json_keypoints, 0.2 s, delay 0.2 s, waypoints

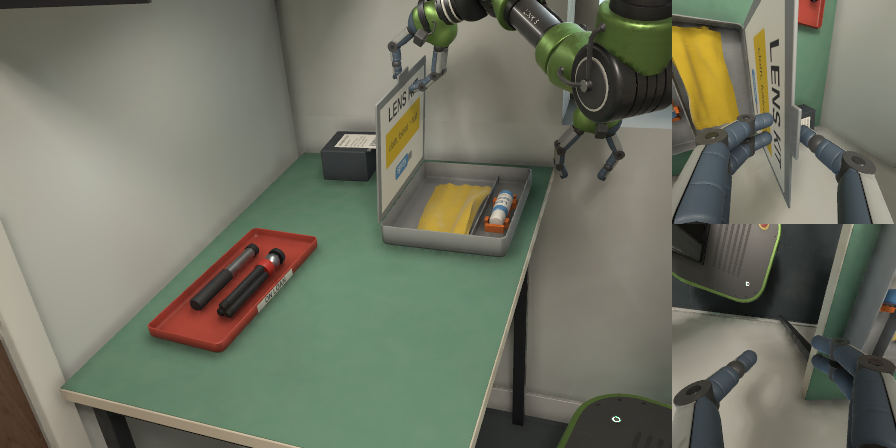R 282 -210 51, 15 8 -99, 88 44 17, 59, tips 0 -39 145, 12 38 146, -12 38 146. L 560 -19 281, 48 4 -87, 87 9 49, 24, tips 0 21 145, 12 -20 146, -12 -20 146. Base. Camera -73 1055 668, 54 -69 -48, -82 -57 -11
{"right": {"points": [263.8, -219.1, 169.4, 247.2, -227.5, 44.4, 317.1, -192.2, 57.9], "thumb": [0.0, -38.7, 145.3], "index": [11.5, 37.8, 146.3], "middle": [-11.5, 37.9, 146.5]}, "left": {"points": [501.9, -23.8, 385.8, 579.1, -16.7, 291.7, 540.9, -20.5, 270.3], "thumb": [0.0, 21.0, 144.8], "index": [11.5, -20.1, 146.4], "middle": [-11.5, -20.2, 146.4]}, "base": [0.0, 0.0, 0.000]}

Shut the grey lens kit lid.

{"right": {"points": [263.5, -219.0, 170.0, 246.9, -227.5, 45.0, 317.0, -192.1, 58.6], "thumb": [0.0, -38.9, 145.3], "index": [11.5, 38.2, 146.3], "middle": [-11.5, 38.2, 146.5]}, "left": {"points": [379.2, -41.3, 340.0, 459.9, -44.6, 248.4, 420.7, -43.1, 225.1], "thumb": [0.0, 22.0, 145.9], "index": [11.5, -21.3, 146.8], "middle": [-11.5, -20.5, 146.8]}, "base": [-0.2, -0.1, 0.000]}
